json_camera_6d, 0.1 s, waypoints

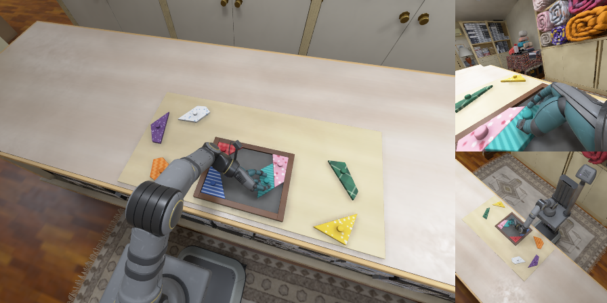R 132 99 738, 85 4 52, 25 84 -49, 16, tips 14 20 104, 13 60 105, 6 37 56. Base. Camera 1642, -7 -47 -88
{"arm": {"position": [0.132, 0.099, 0.738], "rotation": [0.455, -0.546, -0.704, 0.251, 0.837, -0.487], "gripper": 0.016, "thumb": [0.014, 0.020, 0.104], "index": [0.013, 0.060, 0.105], "middle": [0.006, 0.037, 0.056]}, "base": [0.000, 0.000, 0.000]}

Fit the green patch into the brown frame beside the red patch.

{"arm": {"position": [0.131, 0.092, 0.726], "rotation": [0.451, -0.549, -0.704, 0.254, 0.835, -0.488], "gripper": 0.026, "thumb": [0.013, 0.013, 0.104], "index": [0.013, 0.066, 0.105], "middle": [0.006, 0.037, 0.060]}, "base": [0.000, 0.001, 0.000]}
